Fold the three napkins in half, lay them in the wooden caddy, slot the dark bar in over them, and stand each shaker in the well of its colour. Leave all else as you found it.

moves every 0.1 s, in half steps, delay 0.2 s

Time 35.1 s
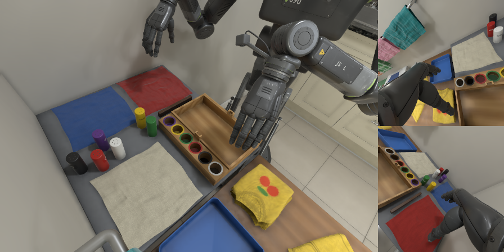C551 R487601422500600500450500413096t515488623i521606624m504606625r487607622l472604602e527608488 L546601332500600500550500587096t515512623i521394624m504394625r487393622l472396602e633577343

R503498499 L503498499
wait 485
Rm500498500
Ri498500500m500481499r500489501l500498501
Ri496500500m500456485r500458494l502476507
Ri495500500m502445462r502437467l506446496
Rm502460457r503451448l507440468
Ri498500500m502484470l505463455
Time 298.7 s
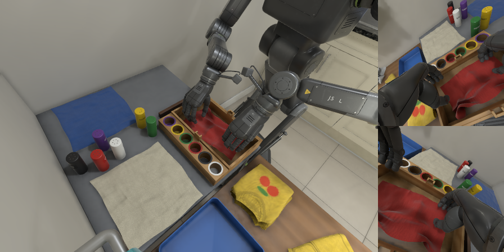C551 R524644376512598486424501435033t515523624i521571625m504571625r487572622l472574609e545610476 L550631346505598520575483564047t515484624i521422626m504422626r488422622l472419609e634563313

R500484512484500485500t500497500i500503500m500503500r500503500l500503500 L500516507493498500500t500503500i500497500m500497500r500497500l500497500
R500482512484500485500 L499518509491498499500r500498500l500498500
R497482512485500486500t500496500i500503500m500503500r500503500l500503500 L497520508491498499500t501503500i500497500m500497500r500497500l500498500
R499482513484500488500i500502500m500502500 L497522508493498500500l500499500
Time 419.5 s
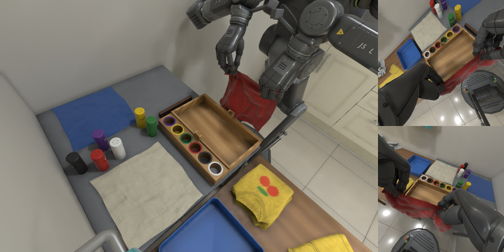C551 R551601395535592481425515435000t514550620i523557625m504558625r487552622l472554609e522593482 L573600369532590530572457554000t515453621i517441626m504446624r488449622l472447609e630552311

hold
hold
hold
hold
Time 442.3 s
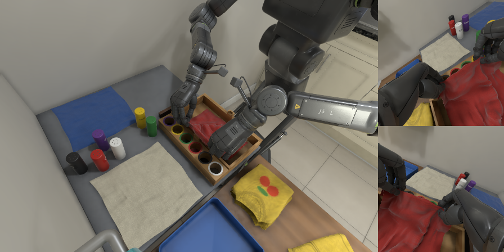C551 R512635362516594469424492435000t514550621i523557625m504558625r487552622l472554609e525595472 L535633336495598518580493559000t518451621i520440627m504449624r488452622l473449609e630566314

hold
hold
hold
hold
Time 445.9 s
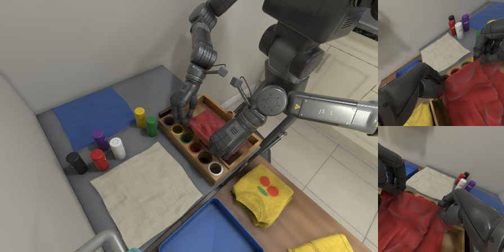C551 R512635362516594469424492435000t514550621i523557625m504558625r487552622l472554609e525595472 L535633336495598518580493559000t518451621i520440627m504449624r488452622l473449609e630566314

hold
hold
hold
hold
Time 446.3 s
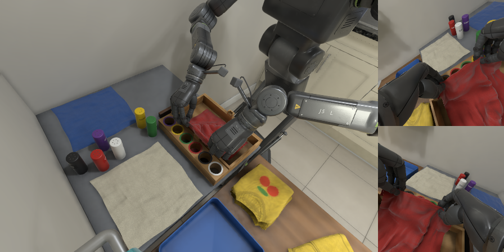C551 R512635362516594469424492435000t514550621i523557625m504558625r487552622l472554609e525595472 L535633336495598518580493559000t518451621i520440627m504449624r488452622l473449609e630566314

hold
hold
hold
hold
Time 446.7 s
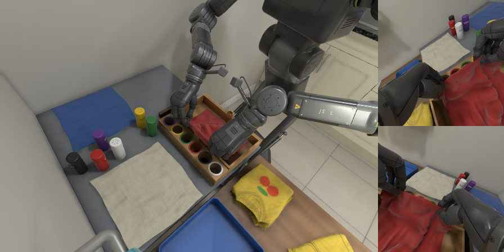C551 R512635362516594469424492435000t514550621i523557625m504558625r487552622l472554609e525595472 L535633336495598518580493559000t518451621i520440627m504449624r488452622l473449609e630566314

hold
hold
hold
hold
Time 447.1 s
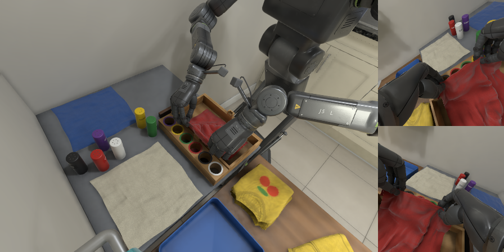C551 R512635362516594469424492435000t514550621i523557625m504558625r487552622l472554609e525595472 L535633336495598518580493559000t518451621i520440627m504449624r488452622l473449609e630566314

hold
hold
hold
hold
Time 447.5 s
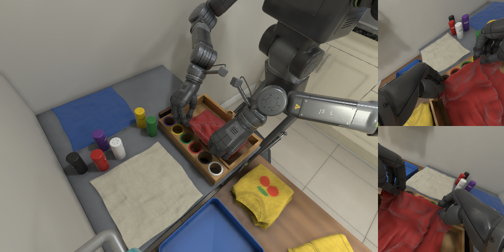C551 R512635362516594469424492435000t514550621i523557625m504558625r487552622l472554609e525595472 L535633336495598518580493559000t518451621i520440627m504449624r488452622l473449609e630566314

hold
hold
R501496506 L504496505
R505494508 L506496506
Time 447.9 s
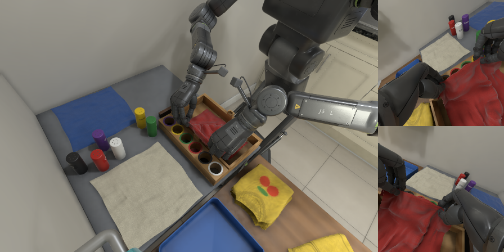C551 R512635362516594469424492435000t514550621i523557625m504558625r487552622l472554609e525595472 L535633336495598518580493559000t518451621i520440627m504449624r488452622l473449609e630566314

R508494510 L509496508
R510494511 L511494509
R510494514e496498510 L513494513e505492496
R510492514 L513494513
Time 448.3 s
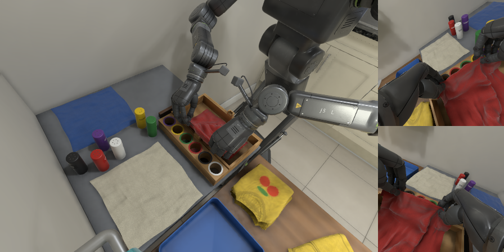C551 R513634363516594469424492435000t514550621i523557625m504558625r487552622l472554609e525595473 L536632337495598518580493559000t518451621i520440627m504449624r488452622l473449609e630566314

R512494515 L513494513
R514494516 L516496512
R515496517 L517496514
R515496517 L518496516
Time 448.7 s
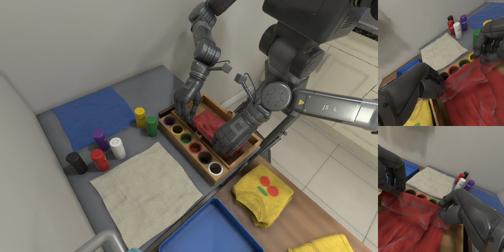C551 R516633365516594469424492435000t514550621i523557625m504558625r487552622l472554609e525595475 L538632339495598518580493559000t518451621i520440627m504449624r488452622l473449609e631565314

R517498518 L520498517
R519498519 L520500517
R519502519 L520502517
R519504519 L521504518
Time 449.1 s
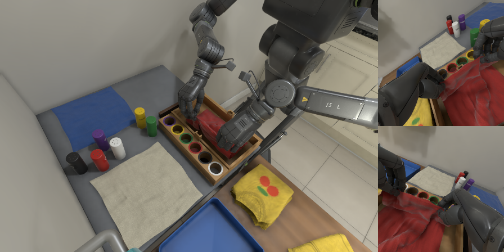C551 R519633368516594469424492435000t514550621i523557625m504558625r487552622l472554609e526596478 L542632342495598518580493559000t518451621i520440627m504449624r488452622l473449609e634565314

R520506520 L521508518
R520508520 L521508518
R519508519 L520508517
R519510519 L520510517
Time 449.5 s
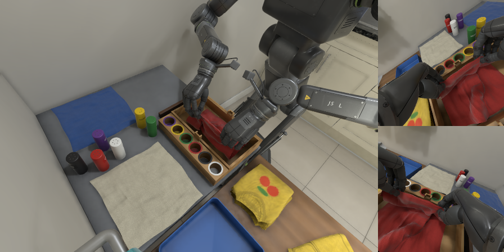C551 R523634371516594469424492435000t514550621i523557625m504558625r487552622l472554609e527598481 L546633345495598518580493559000t518451621i520440627m504449624r488452622l473449609e636566314

R517512518 L520512517
R515512517 L518514516
R515514517e505504515 L516516515
R514514516 L515516514
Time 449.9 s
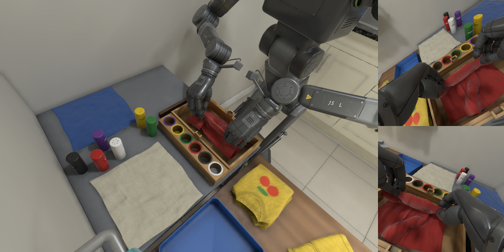C551 R526637374516594469424492435000t514550621i523557625m504558625r487552622l472554609e529600484 L549635348495598518580493559000t518451621i520440627m504449624r488452622l473449609e638567315

R512516515 L515516514
R511516512 L513516513
R510516511 L511514509
R508514510 L509514508
